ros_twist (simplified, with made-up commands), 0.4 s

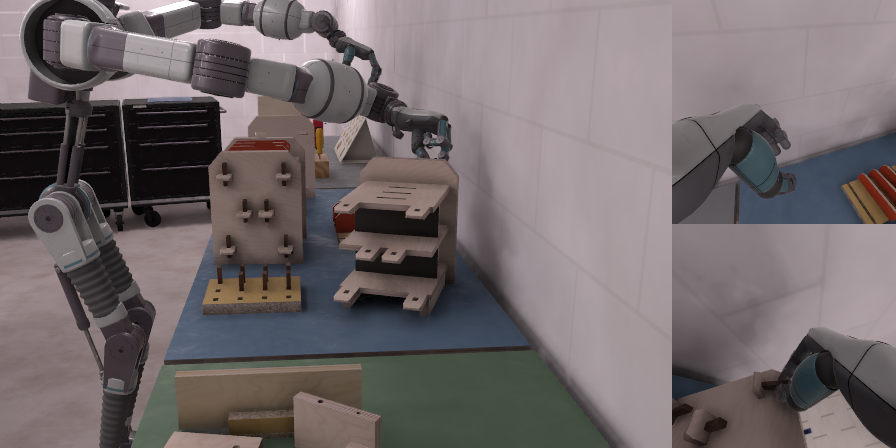R 892 -460 282, -2 -73 -68, 83 -39 40, 0, tips 23 46 153, 25 70 155, 9 56 79. L 812 356 416, -1 -47 -88, -100 2 -1, 42, tips 21 -27 153, 34 -89 154, 9 -89 154. Base. Camera 549 -2011 565, 7 96 -26, 100 -7 -1

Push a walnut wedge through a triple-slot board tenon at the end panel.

right_twist: {linear: {x: 0.026, y: -0.012, z: -0.005}, angular: {x: 0.19, y: 0.44, z: 0.00}}
right_gripper: {position: 0.000}
right_thumb: {thumb_x: 0.000, thumb_y: 0.000, thumb_z: 0.000}
right_index: {index_x: 0.000, index_y: 0.000, index_z: 0.000}
right_middle: {middle_x: 0.000, middle_y: 0.000, middle_z: 0.000}
left_twist: {linear: {x: 0.000, y: 0.000, z: 0.000}, angular: {x: 0.00, y: 0.00, z: 0.00}}
left_gripper: {position: 0.042}
left_thumb: {thumb_x: 0.000, thumb_y: 0.000, thumb_z: 0.000}
left_index: {index_x: 0.000, index_y: 0.000, index_z: 0.000}
left_middle: {middle_x: 0.000, middle_y: 0.000, middle_z: 0.000}
cmd_vel: {linear: {x: 0.000, y: 0.000}, angular: {z: 0.000}}
